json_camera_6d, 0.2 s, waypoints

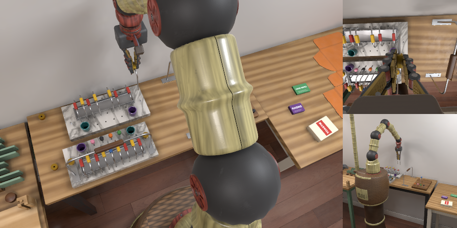R -138 -178 916, -9 45 89, 91 -32 26, 11. Base. Camera 1005, 10 -45 -89
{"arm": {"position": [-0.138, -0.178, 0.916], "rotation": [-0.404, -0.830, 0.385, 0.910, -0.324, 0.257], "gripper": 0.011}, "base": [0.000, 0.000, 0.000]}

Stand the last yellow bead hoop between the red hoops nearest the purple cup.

{"arm": {"position": [-0.178, -0.160, 0.949], "rotation": [-0.395, -0.836, 0.380, 0.914, -0.316, 0.255], "gripper": 0.000}, "base": [0.000, 0.000, 0.000]}
